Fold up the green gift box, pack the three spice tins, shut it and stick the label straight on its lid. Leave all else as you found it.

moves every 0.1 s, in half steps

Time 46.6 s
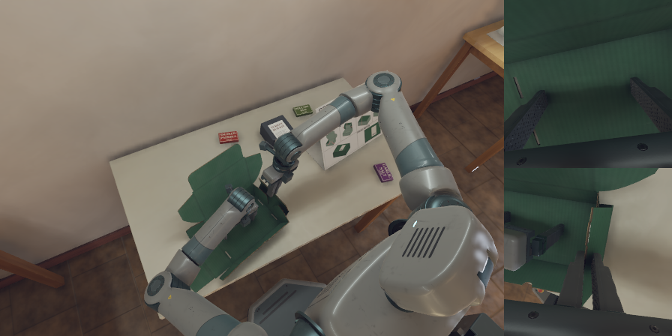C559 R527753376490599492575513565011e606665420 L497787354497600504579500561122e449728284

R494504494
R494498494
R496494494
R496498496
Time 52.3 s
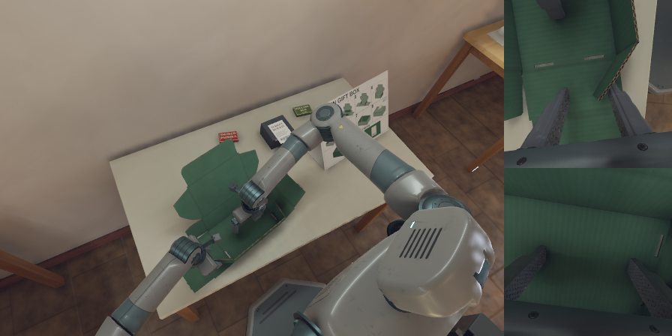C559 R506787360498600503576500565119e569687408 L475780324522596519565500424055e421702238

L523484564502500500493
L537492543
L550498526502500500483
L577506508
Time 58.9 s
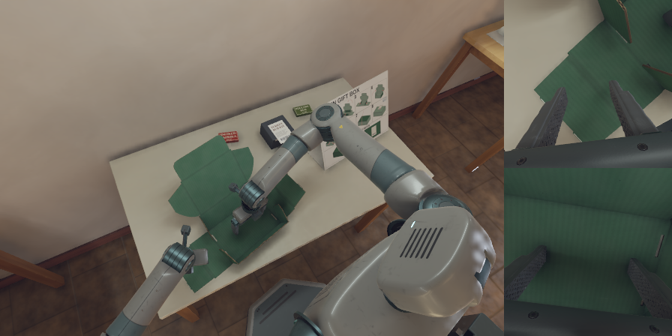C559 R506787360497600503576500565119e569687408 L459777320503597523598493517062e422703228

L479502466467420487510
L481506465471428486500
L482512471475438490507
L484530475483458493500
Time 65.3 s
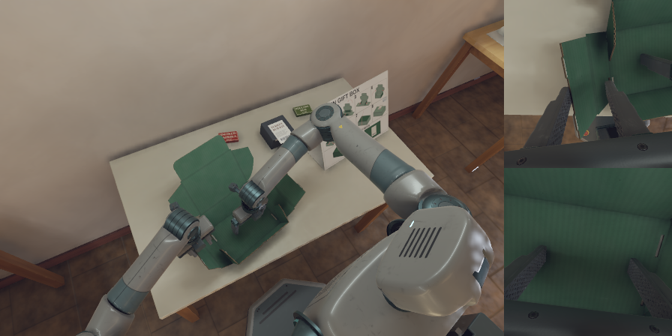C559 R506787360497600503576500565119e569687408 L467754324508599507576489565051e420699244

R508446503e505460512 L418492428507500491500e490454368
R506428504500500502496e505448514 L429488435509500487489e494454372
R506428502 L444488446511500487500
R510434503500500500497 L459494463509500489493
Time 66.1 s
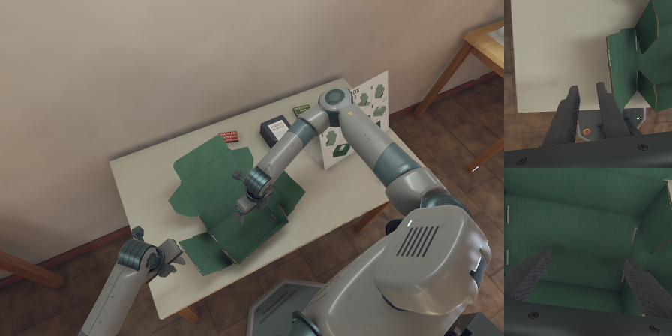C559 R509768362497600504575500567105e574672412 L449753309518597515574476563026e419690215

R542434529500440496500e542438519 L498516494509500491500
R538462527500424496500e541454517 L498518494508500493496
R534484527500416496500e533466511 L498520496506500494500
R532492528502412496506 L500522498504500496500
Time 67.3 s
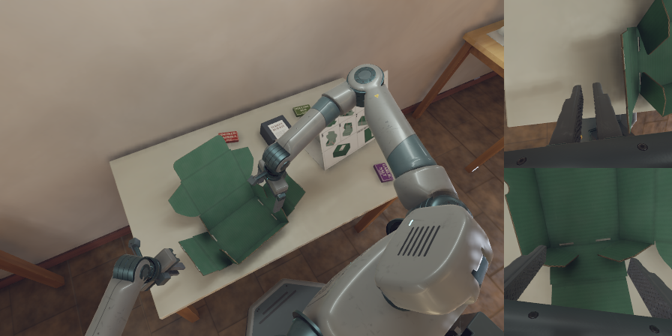C559 R524757375499600501457499590119e591657418 L449764309526594522572465561016e422692209

R517516515500454500500 L506516504
R513522509500474500500 L504514502
R506518504
hold
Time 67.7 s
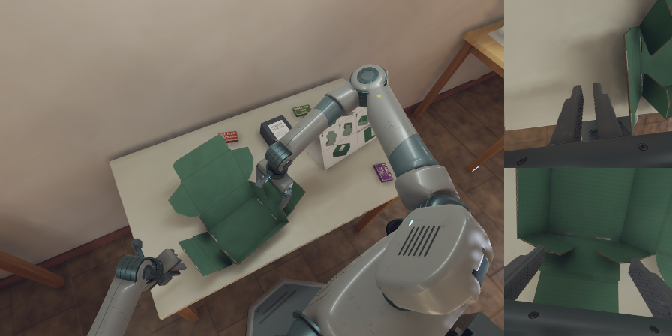C559 R527759377499600501435499576122e593658419 L449766309526594523572465561016e422693210

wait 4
R504498500 L504498500
L504496500
hold
hold
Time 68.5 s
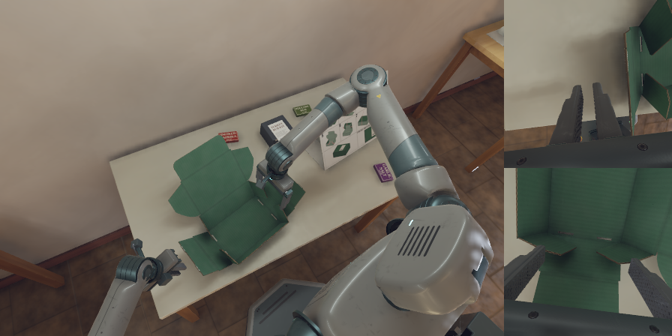C559 R527760377499600501435499576122e593658419 L449767309526594523572465561016e422693210

R504500500
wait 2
R500514504 L515490509
R498528506502500500500 L525482518
R498538506 L534476525
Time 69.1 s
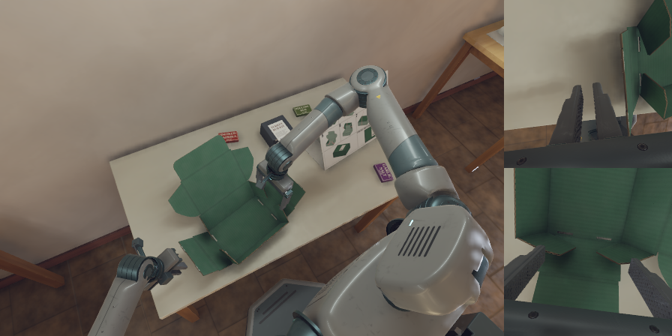C559 R527762378499600501435498576122e593659419 L451765310526594523572465561016e422694211

R500536502502500502500 L536478525
R502526496502500504500 L532488522504500494500
R503520488502500504469 L525498516509500489509
R503524482 L519506515513500485500
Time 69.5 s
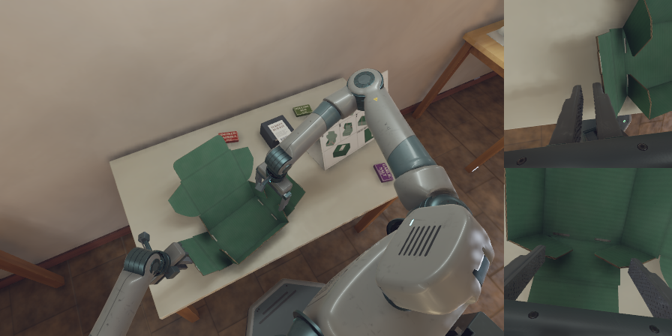C559 R527765378498600502435497576122e592662419 L455763313527593523571464560016e422695214

R502528480500500500460 L515508513513500485519
R501530482498500498473 L515510513513500485500
R501528484494500494472 L517508515513500483519
R503526486 L532508526517500481500
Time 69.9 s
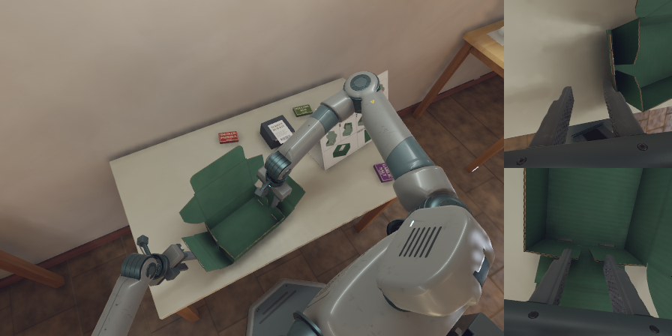C559 R526768375499600502435497576039e590664418 L458765316536588530567453557044e423697212

L549504538519500481519
L558502546517500483500
L558500550511500487505
R506516498 L564498553507500489500
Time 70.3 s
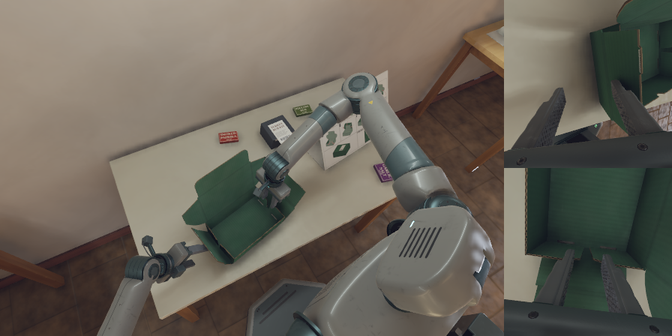C559 R526768375500600501435499576039e589665418 L465766322544581538562442552068e424701213

L571498559505500492504
L579498564506500494500e505542566
L579498566
L575502560500500502500
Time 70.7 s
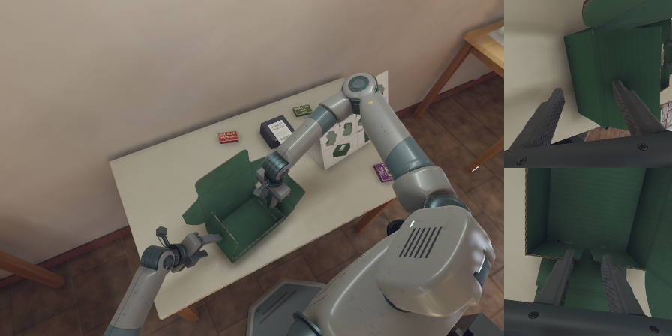C559 R526768375500600501435499576039e589665418 L475766330547579540560438551071e425708222

L566506553491500511500
L551520538474502530500
L532532524460500549496
L515542513451500560500
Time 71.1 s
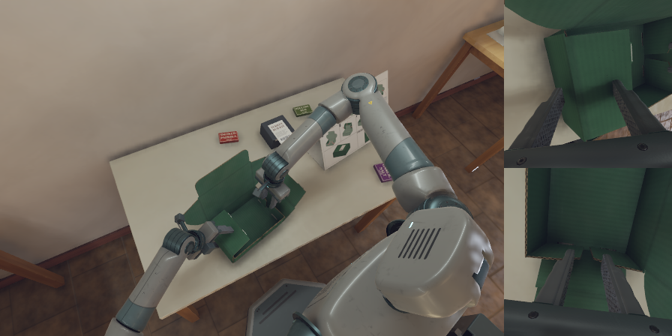C559 R525768374499600501435499576039e589665418 L484768338542584534564446555072e426712239

L500550504449500564493
L492558497452500558500
L485560491462500549484
L479546484473500534500
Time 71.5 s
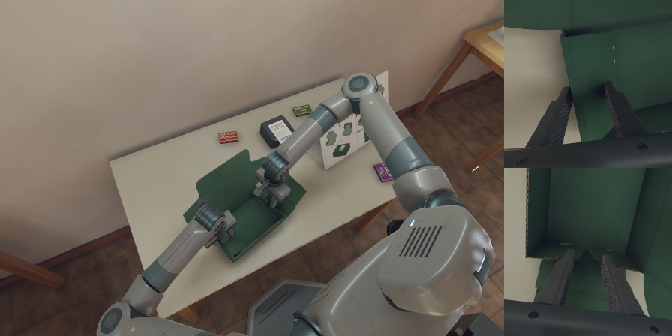C559 R526768374499600501435499576039e589665418 L485777338509599507576489564045e430714264

L478528480483500519490
L476506480493500509477
L481494481496500504472
L485490487498500502500
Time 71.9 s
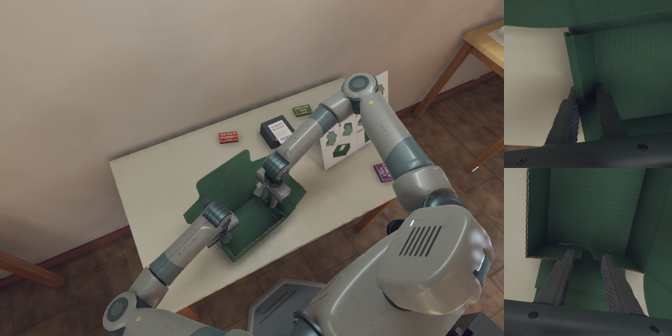C559 R526768374499600501435499576039e590665418 L482779336501600501576498565020e431714267

hold
hold
L498498498
L498506498
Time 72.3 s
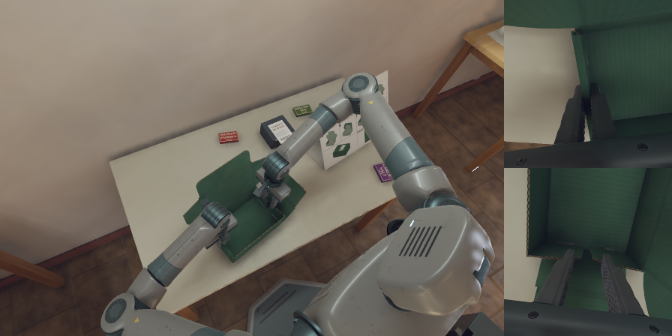C559 R526768374499600501435499576040e589665418 L481779335500600500576500565009e431714267

L498514498500500500497
L498522498
L498530498e502506496
L498538498
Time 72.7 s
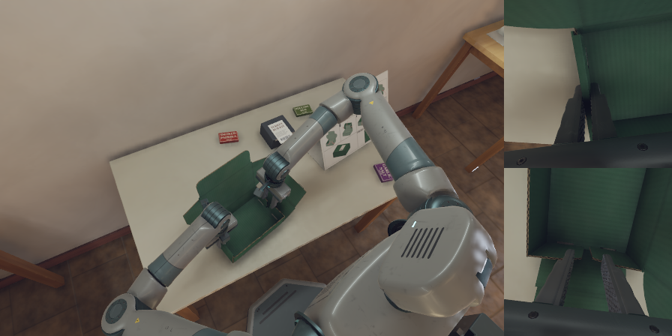C559 R526768374499600501435499576039e589665418 L481779335500600500576500565009e431713267

L498544498
L498542498500500500504
hold
L500530498
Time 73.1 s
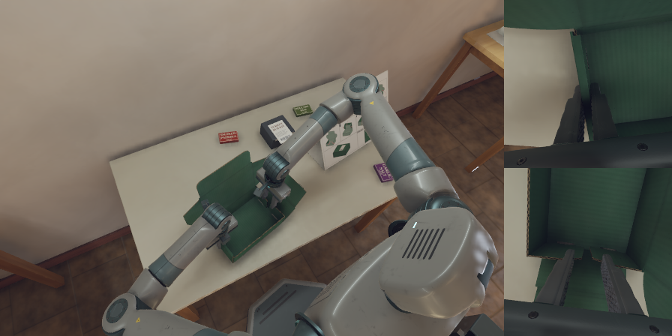C559 R526768374499600501435499576039e589665418 L481781335499600500576501565010e431714267

L500516496
L500512496
hold
hold
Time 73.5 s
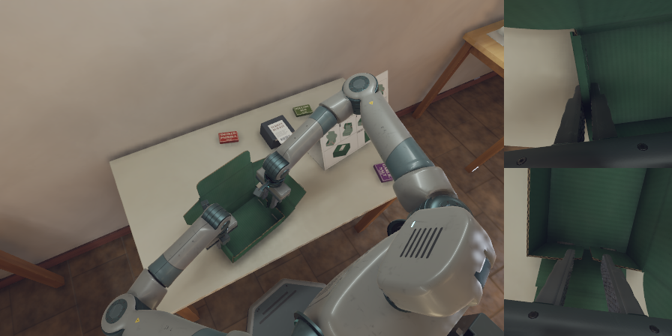C559 R526768374499600501435499576039e589665418 L481781335500600501576500565009e431714267

R510488503498504500500e508488501
R517464509496510500492e529472508
R534440523492528505500e573460514 Le502504498
R547424538487548509494e616458517
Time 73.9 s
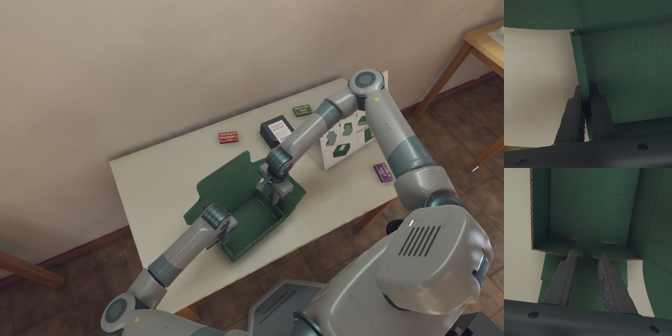C559 R529763377498600498441500581025e593662419 L481781335500600501576500565009e431714266

R562426549481566512500
R568434555477578512497
R568448555477584510500
R566460555476588506497
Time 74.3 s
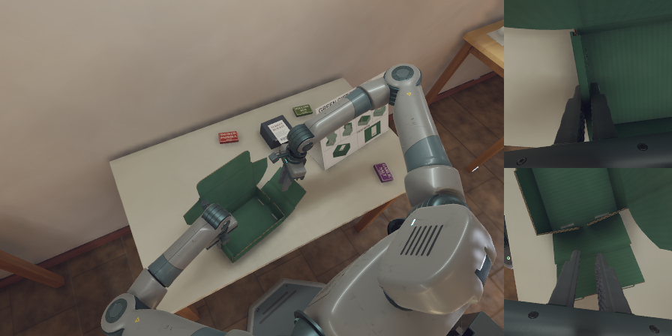C559 R539753385489599489479509597019e618658421 L481781335500600501576500565009e431713266

R562474551476588502500
R562484549474588500500
R560492547474586498500e607508478 Le500506498
R558496548474586496497e598508474
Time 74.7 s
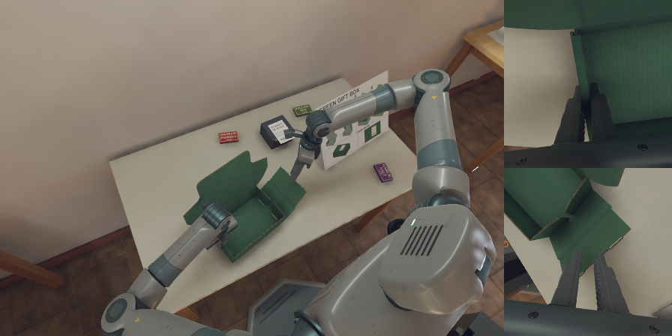C559 R549750393482597482526522594016e639659418 L481781335500600501576500565009e431713266

R556500548473586494500e588508473
R552504544473584494500e580514474
R541522537478572496500e560518475
R530542524484556497500e537520485
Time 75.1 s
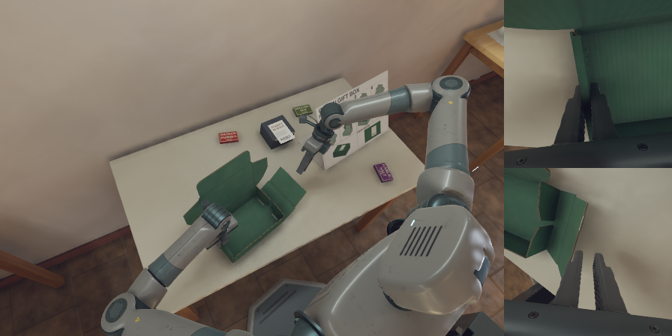C559 R556751400476595478561532573016e653661414 L481781335500600500576500565009e431714266

R511566509490534499500
R496576494494518500500
R479560482492506507500
R468532472489502513511
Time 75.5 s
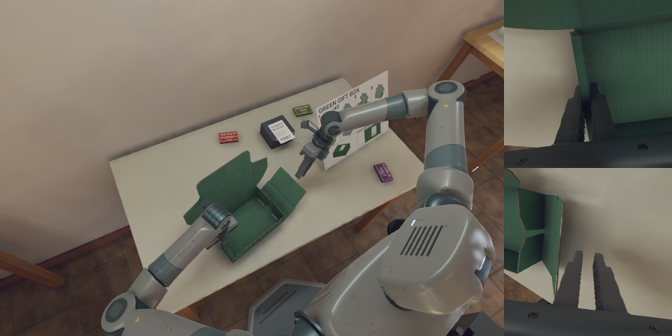C559 R557762400473593477571536561016e653665413 L481781335499600500576500565009e431713266

R455512459484500521500
R444504450478500526521
R433510441478500528500
R425516438480500526517e467540509
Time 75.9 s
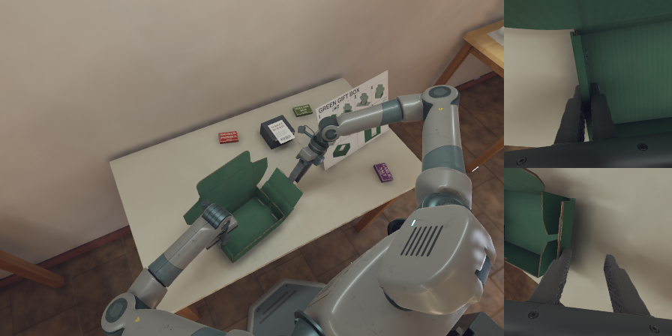C559 R549764394462587467566550556048e652670414 L481781335499600500576500565009e431713267

R429514439483500519500e459534511
R436508445489500513504e455522514
R438502445493500509500e449518514
R433500439494500506503e441512517
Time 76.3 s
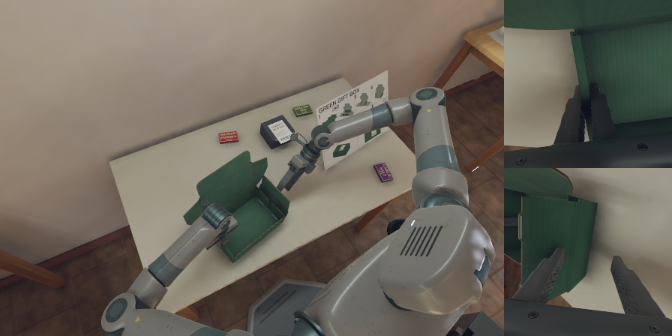C559 R537766384454580461561560552072e645674415 L481781335499600500576500565009e431714267

R427500433496500506500
R425500436
R433504443504500496500
R446510450513500483500
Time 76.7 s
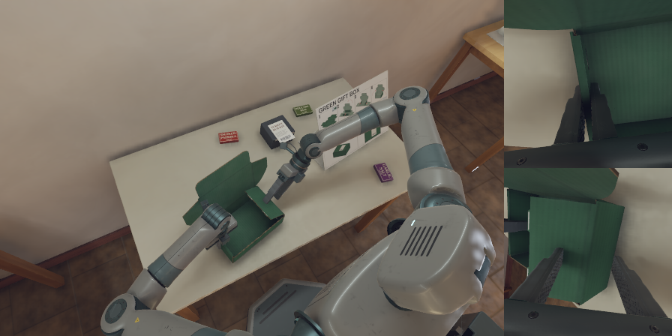C559 R527766374454579461560561551071e634676418 L481781335500600501576500565009e431714266

R463522463529500464500
R478534478544500448495e321454514
R489546493552500442500
R496552504554500442490
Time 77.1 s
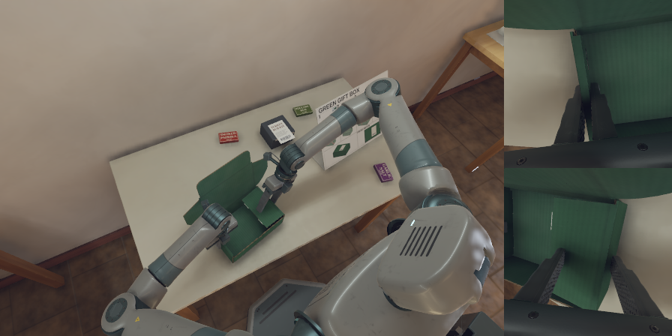C559 R523771370473593475571537560067e610671420 L481781335499600500576500565009e431714267

R505556512546500448500
R511558515539500457484
R520542521526500472500
R521528518515500485490
